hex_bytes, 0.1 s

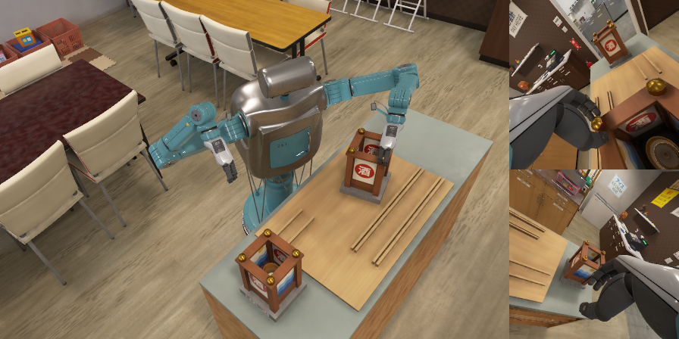R -180 946 883, 1 100 0, 42 0 -91, 35, tips 15 22 124, 24 72 125, 7 71 125. L 379 1048 1008, 1 100 0, 34 -1 94, 32, tips 15 -24 124, 24 -71 125, 6 -70 125. Base. Camera 2101, -7 73 68, 100 10 0

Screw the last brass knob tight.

800800800800800800A378008008008008008008008008008047FC80480A801567A957FE80D7FF800800800800800800800800800
